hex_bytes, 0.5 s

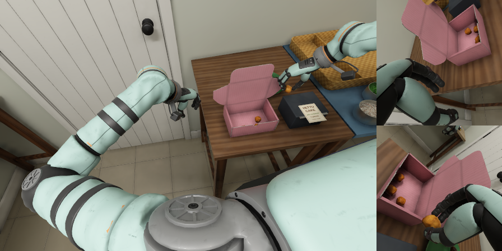R 306 462 485, 0 99 10, -98 -2 20, 18, tips 13 24 104, 17 56 105, 4 55 105. L -41 461 406, -6 100 6, -74 0 -67, 40, tips 12 -13 104, 18 -65 105, 4 -66 105. Base. Camera 614, -8 80 60, 100 9 0

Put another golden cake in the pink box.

A67C91AD785C82299FD168008008008008008008008008007FA804804800800800823800800800800800800800800800800800800
